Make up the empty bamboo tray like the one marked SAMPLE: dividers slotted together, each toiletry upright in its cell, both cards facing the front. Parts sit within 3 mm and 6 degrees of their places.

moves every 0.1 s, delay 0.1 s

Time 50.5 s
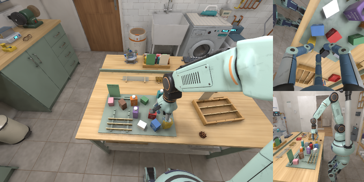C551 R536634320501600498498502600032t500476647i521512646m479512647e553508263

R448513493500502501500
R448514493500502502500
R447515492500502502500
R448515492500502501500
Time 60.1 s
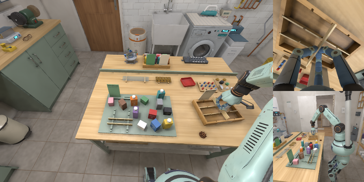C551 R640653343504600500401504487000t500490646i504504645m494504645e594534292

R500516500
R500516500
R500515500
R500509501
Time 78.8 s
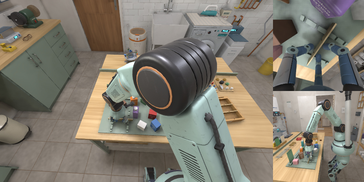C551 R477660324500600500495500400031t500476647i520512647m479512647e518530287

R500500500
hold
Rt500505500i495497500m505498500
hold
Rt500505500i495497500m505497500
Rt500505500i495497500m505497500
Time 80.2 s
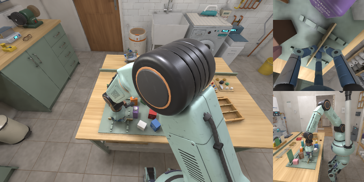C551 R477660325500600500495500400005t500487647i508505647m493505647e517530287

Rt500511495i488493493m509494493
Rt500516492i482489488m516490488
Rt500517491i481488487m518489487
Rm517489488
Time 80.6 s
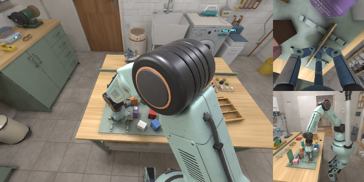C551 R477661325500600500495500400001t500489646i506504646m494504646e517530287

hold
hold
R500493500
R500485500
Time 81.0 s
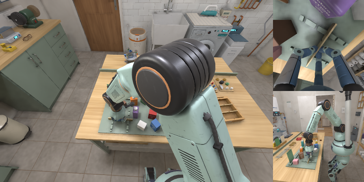C551 R477660325500600500495500400000t500490646i505504646m494504646e517530287

R501473500
R503464500
R506457500500501500500
R510455501500502499500
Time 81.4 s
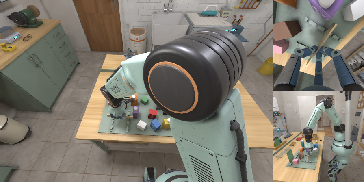C551 R477647325500600500495500400000t500490646i505504646m494504646e522525283

R517465502499504499500
R525475503499506500500
R536483504500508500500
R546485505500510500500
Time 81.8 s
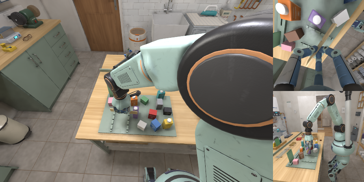C551 R486633326500600500488500401000t500490646i505504646m494504646e531517276

R551487505500511500500
R552489506500512499500
R553491506500512499500
R553494506500512499500
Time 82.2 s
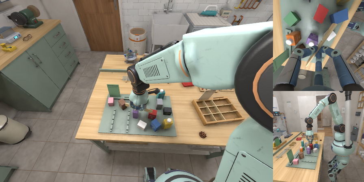C551 R508628328499600500471500404000t500490646i505504646m494504646e542512270

R553495506500512499500
R552496506500512499500
R553496506500512499500
R553496506500511499500
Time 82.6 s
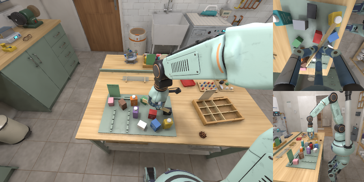C551 R531626331499600500454500411000t500490646i505504646m494504646e550509265

R554496506500512499500
R552496506500512499500
R552495506500512499500
R554495506500512499500
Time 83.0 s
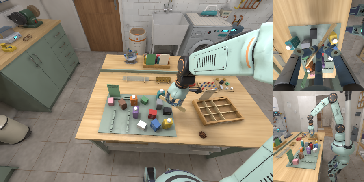C551 R554624334499600500439500421000t500490646i505504646m494504646e556509264

R553496506500511499500
R554496507500512499500
R552496506499512499500
R553496506499512499500
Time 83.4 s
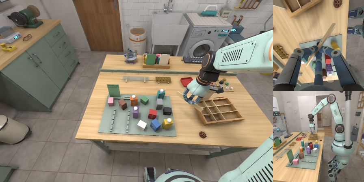C551 R578622336499600500426499433000t500490646i505504646m494504646e560509266

R553496506500512499500
R553496506500512499500
R552496506500511499500
R552496506500511499500
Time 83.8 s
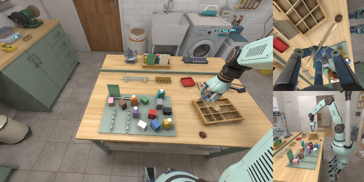C551 R601620339499600500415499448000t500490646i505504646m494504646e567512271

R552497506500512499500
R553498506500512499500
R553499506500512499500
R552503506500512499500
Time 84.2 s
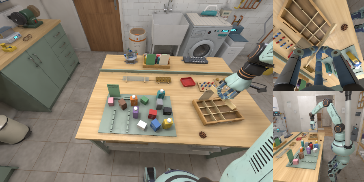C551 R624618342499600500407499464000t500490646i505504646m494504646e577517277

R546513505500510499500
R540524504500509499500
R533535504500508499500
R528543504501506499500
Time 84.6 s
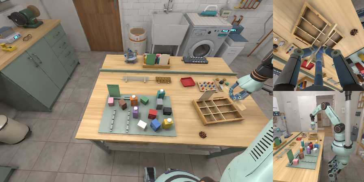C551 R643626344499600499402499478000t500490646i505504646m494504646e589526284

R525546503501505499500
R522545503500505499500
R516538502500504500500
R508528501
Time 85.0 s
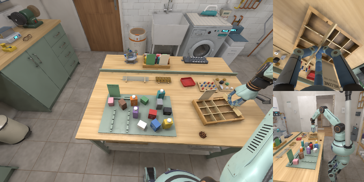C551 R653645345500600499401499486000t500490646i505504646m494504646e600537291

R503514500
R500504500
hold
hold
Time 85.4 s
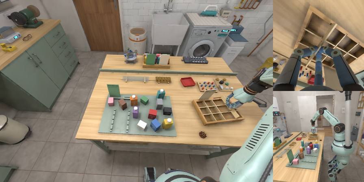C551 R655651345500600500401500487000t500490646i505504646m494504646e603542293

hold
R499503501500500497500
R499507502499499496500
R499509501499499497500
R500510500500500498500
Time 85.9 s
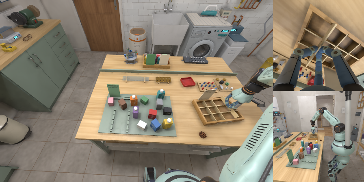C551 R655652346503600499401503486000t500490646i505504646m494504646e602542294

R501512500
R500515500
R500515500
R500513501
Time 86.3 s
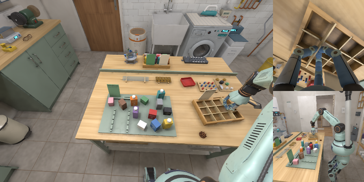C551 R655657346504600499401504486000t500490646i505504646m495504646e603544295

R500508501
hold
R500501500
hold
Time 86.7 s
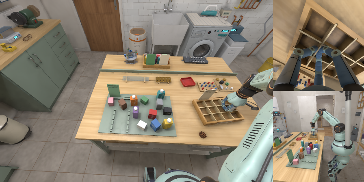C551 R655661346504600499401504486000t500490646i505504646m494504646e604546296

Rt500512494i487491491m513492491
Rt500504498i495497497m505497497
R500500500t500499500i501501500m499501500
Rt500497500i503501500m497502500
R500498500t500495500i504502500m496502500
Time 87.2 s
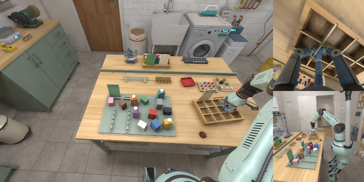C551 R655661346504600499401504486003t500488647i506505646m494505646e604546296

R500494500
R500490500t500499499m497501500
R500486500t500501500i503501500m497501500
R500484500t500501500i503501500m497501500
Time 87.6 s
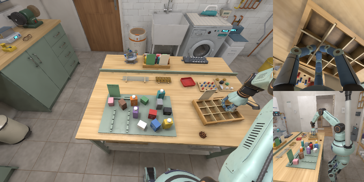C551 R655658346505600499401504486011t500484647i510507646m490507646e603544296

R500489500
R500496500i502500500m498500501
hold
hold
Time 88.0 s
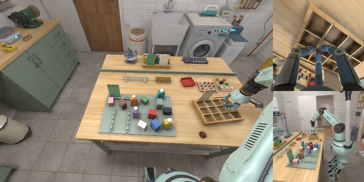C551 R655654346505600499401504486014t500485647i513508646m487508646e602542294

R498493500t500494500i505503500m495503500
R495485500t500482500i516509500m485509500
R487475501t500479500i519511500m482511500
R479469503500499500500i514508500
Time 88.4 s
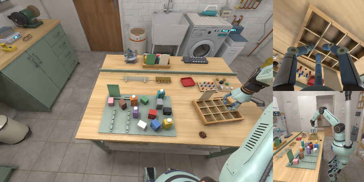C551 R653650346505600499401504486036t500473647i522513646m478513647e601540293

R471463504500498500500
R465463504
R460467505499498501500
R457472505
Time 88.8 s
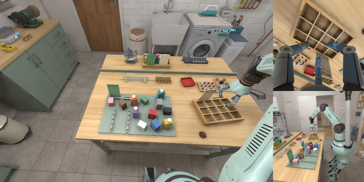C551 R640634347505600500401505484058t500463647i532519646m468519647e591530289

R453477506500498501500
R452484506500498501500
R450492506500498501500
R449499506500498502500
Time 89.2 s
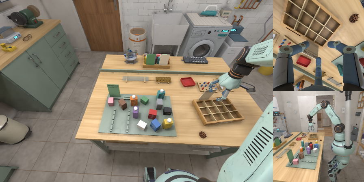C551 R619625350504600499402504481059t500463647i532519646m468519647e579522284

R448503506500498502500
R448505506500498501500
R448506506500498501500
R449505507500498501500
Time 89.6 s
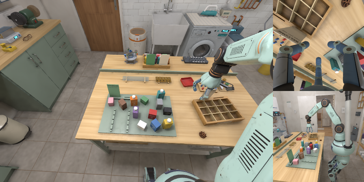C551 R597627352503600500402503478059t500463647i532519646m468519647e570519283

R449506507500497501500
R449506506
R448506506500498502500
R449506506500498502500
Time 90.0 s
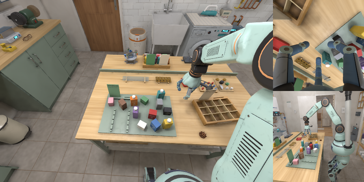C551 R574629355503600499403503475059t500463647i532519646m468519647e562518283

R448506506500498501500
R449506506501498501500
R449507507501497502500
R450508507
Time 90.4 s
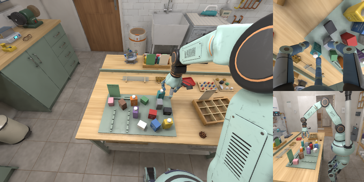C551 R551632357502600500404502472059t500463647i532519646m468519647e555519286

R450511506500498501500
R451515506500498501500
R453520506500498501500
R458523505500498501500
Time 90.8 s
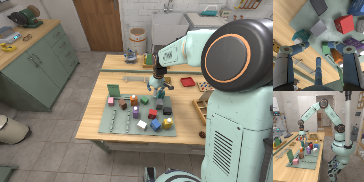C551 R529638360501600500405501469059t500463647i532519646m468519647e547523291

R467523504
R479518502501499501500
R490510501
hold
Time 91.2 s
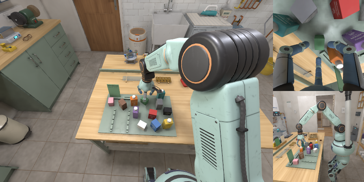C551 R517646361501600500406501467059t500463647i532519646m468519647e540529296

R500500500
hold
hold
R500508500
R499515501
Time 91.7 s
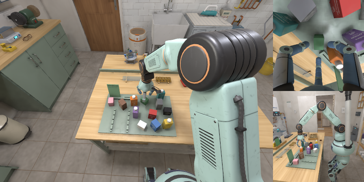C551 R516647361500600500406500467059t500463647i532519646m468519647e539529297

R498518501
R499517501
R500514500
R500511500
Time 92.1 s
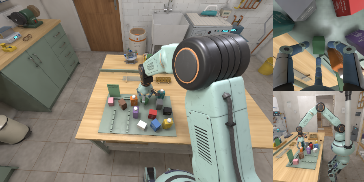C551 R516654361500600500406500467059t500463647i532519646m468519647e538533300

R500506500
hold
hold
hold
Rt500512500i490494500m510494500
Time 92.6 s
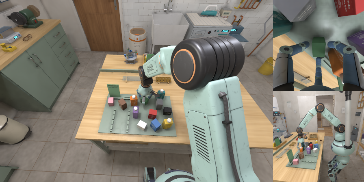C551 R516657361500600500406500467059t500463647i532519646m468519647e538534301

hold
Rt500502499i498499499m502498499
Rt500504499i494496498m507496498
Rt500509497i489493496m511494496
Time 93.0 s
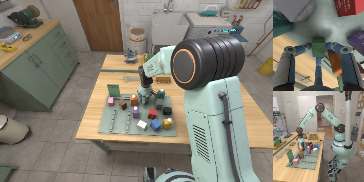C551 R516657361500600500406500467043t500470646i526515646m475515646e538534301

Rt500512497i486492495m514492495
Rt500510496
hold
Ri488492495
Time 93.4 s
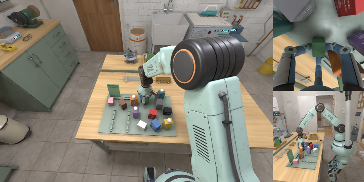C551 R516657361500600500406500467037t500473646i523514646m478513646e538534301

hold
hold
R500493500
R501484499
R507472497500504500500
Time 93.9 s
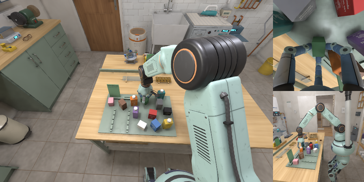C551 R516655361500600500406500467037t500473646i523514646m478513646e538534301

R515464495500509500500
R523459493500514500500
R527461491499518500500
R529470490499519500500
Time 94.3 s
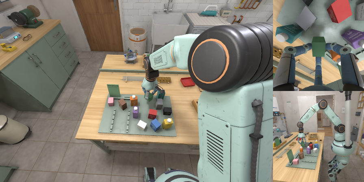C551 R524639359500600501402500482037t500473646i523514646m478513646e542526293

R529481491500519500500
R529489491500519500500
R529493491500518500500i488491495
R529496491499518500500
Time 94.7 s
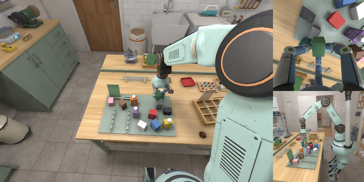C551 R536631355500600501401500511037t500473646i523514646m478513646e549519285

R530498490499519500500
R529499490500519499500
R530499490500519499500
R529500490500519500500
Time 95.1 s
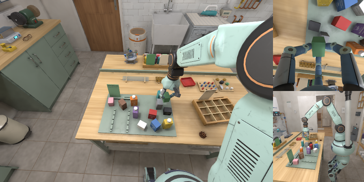C551 R549630351500600500408500539037t500473646i523514646m478512646e554516281

R529500491500518500500
R529500491500518500500
R530500491500519499500
R530500490499519499500
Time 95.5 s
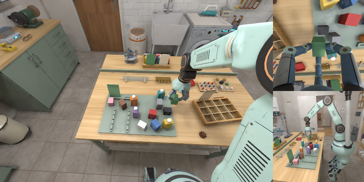C551 R562630347499600500422499563037t500473646i523514646m478512646e558515278

R529500490500518500500
R529501490500519500500i488490495m510495496
R529503490500519500500
R529504491500519499500
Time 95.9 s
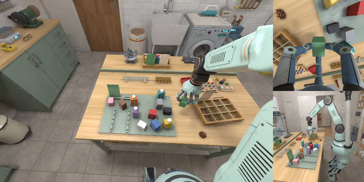C551 R575631343499600500443500582037t500473646i524513646m479513646e561514276

R530505491500519499500
R530506490500519500500
R529507490500518500500
R529507491499518500500
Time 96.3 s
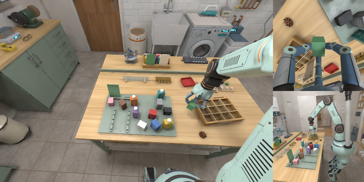C551 R588633339499600501469499595037t500473646i524513646m479513646e565514276

R529508491499519500500
R529508490500519499500
R529508490500518499500
R529509490500518499500
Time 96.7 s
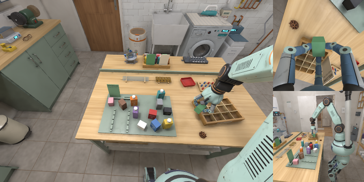C551 R600637334500600500497500600037t500473646i524513646m479513646e570515277

R529510491500518500500m509494496
R530511491500519500500
R529511491500518499500
R524514492500516499500
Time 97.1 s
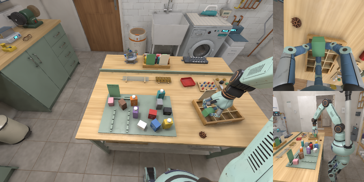C551 R613641331499600500524500597037t500473646i524513646m479512646e577518279

R519515494500512500500
R510510496500507500500
hold
hold
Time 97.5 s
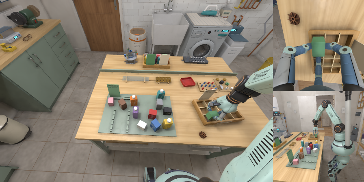C551 R620646328499600500539500592037t500473646i524513646m479512646e582521281

hold
hold
hold
R501506500
R502512501499500501500
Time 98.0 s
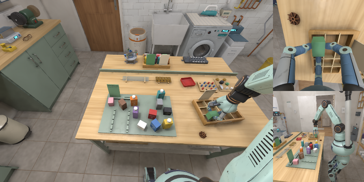C551 R620646328500600500539500592037t500473646i524513646m479512646e582521281

R502518501499500502500
R501520500
R500517500
R500512500
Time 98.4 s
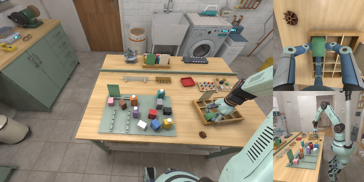C551 R620653328498600499539502592037t500473646i524513646m479512646e585525285

R500506500i488490494m508494497
hold
hold
Rt500505498i494495497m504497498
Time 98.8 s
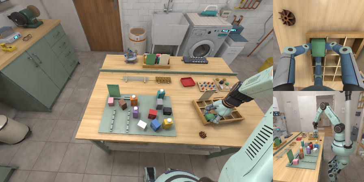C551 R621657328498600499539501592038t500472646i524513646m478512646e587526287

Rt500501500i500500501m501500500
Rt500498500i502501500m498501500
Rt500496500i503502500m497502500
Rt500496500i503502500m496502500
Ri503501500
Ri502501500m496502500
Rt500499500i502501500m497502500
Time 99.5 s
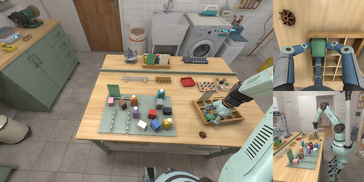C551 R620657328498600499539502592046t500467646i527515646m474514646e587526287

hold
Ri501501500
Rm499501500
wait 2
R500492500t500496500i503502500m497502500
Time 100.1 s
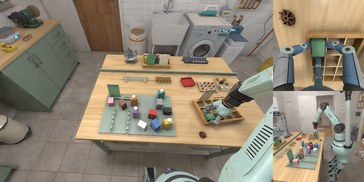C551 R620657328498600499539502592051t500466646i529517646m471516646e587526287

R500483500
R498475500
R493473501
R479479504500499500500
